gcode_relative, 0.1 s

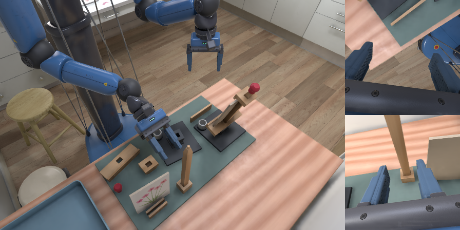R 542 -187 959, 86 -21 -47, -23 -97 0, 46. L 454 142 1020, 11 -3 -99, -86 -50 -8, 94. Base. Camera 742 -450 1542, -37 51 -78, 81 59 0

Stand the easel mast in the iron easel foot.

T1 G91 G1 X3.9 Y-1.0 Z-2.0
